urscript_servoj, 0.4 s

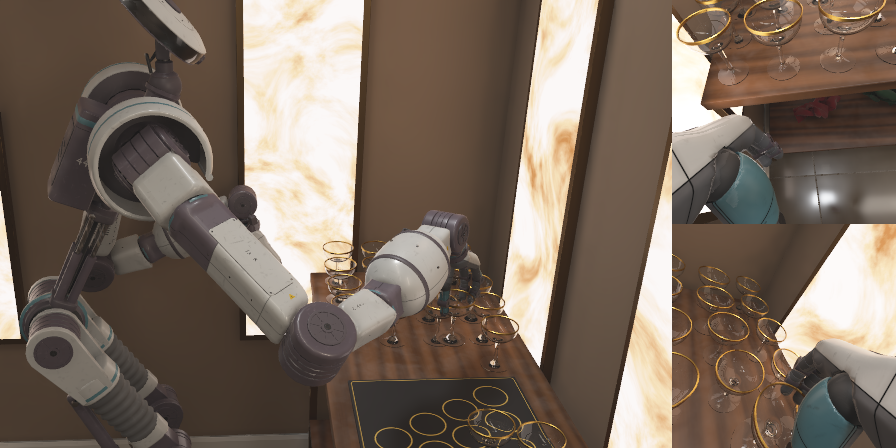R joints 63 50 -41 104 57 -66 8, 745 -244 892, 0 0 -100, 86 51 0, 74, tips 21 11 153, 30 106 155, 6 104 155. L joints 5 14 4 136 24 -104 23, 365 209 747, -42 -26 -87, -89 -8 46, 119, tips 21 14 152, 30 -130 154, 6 -130 154. Torso joints 468. Base. Camera -86 -1654 1732, 32 87 -38, 94 -33 4
servoj([1.1076, 0.8688, -0.7078, 1.8220, 0.9931, -1.1435, 0.1357]) # right
rq_move(97) # right
set_thumb([0.021, 0.011, 0.153]) # right
set_index([0.030, 0.106, 0.155]) # right
set_middle([0.006, 0.104, 0.155]) # right
servoj([0.0889, 0.2474, 0.0624, 2.3806, 0.4195, -1.8101, 0.4086]) # left
rq_move(0) # left
set_thumb([0.021, 0.014, 0.152]) # left
set_index([0.030, -0.130, 0.154]) # left
set_middle([0.006, -0.130, 0.154]) # left
set_torso([0.468])
set_base([0.000, 0.000, 0.0000])

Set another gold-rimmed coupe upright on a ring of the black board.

servoj([1.1605, 0.9303, -0.6574, 1.8889, 0.9632, -1.2602, 0.3421]) # right
rq_move(128) # right
set_thumb([0.022, 0.023, 0.153]) # right
set_index([0.029, 0.096, 0.154]) # right
set_middle([0.006, 0.100, 0.154]) # right
servoj([0.0907, 0.2474, 0.0619, 2.3838, 0.4189, -1.8128, 0.4100]) # left
set_torso([0.467])
